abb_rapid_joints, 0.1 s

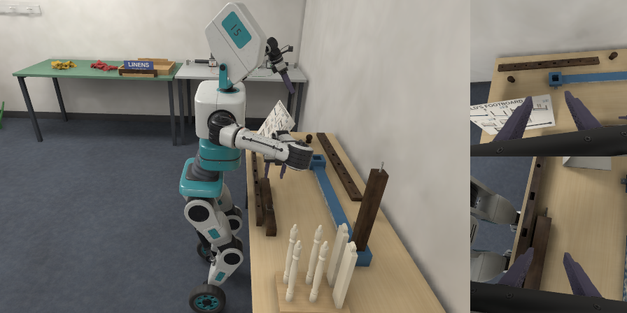R joints 87 32 -106 127 -103 61 5, 304 -23 133, -2 29 -96, 100 3 -2, 65. L joints 129 72 -82 123 -80 104 56, 401 321 472, 50 4 -87, 8 -100 0, 70. Torso joints 344. Base. Camera 93 -1308 958, 1 87 -49, 100 0 3
T_ROB_R: MoveAbsJ [87.2,32.3,-106.1,126.8,-103.2,60.6,5.1], vmax, fine, tool0;
T_ROB_R: g_MoveTo 64.8;
T_ROB_L: MoveAbsJ [128.6,72.2,-82.0,123.2,-80.2,103.8,56.3], vmax, fine, tool0;
T_ROB_L: g_MoveTo 69.6;
Set_torso [343.6];
Set_base [0.0,0.0,0.0];

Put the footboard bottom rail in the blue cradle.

T_ROB_R: MoveAbsJ [80.4,31.2,-106.6,130.5,-115.5,55.1,14.0], vmax, fine, tool0;
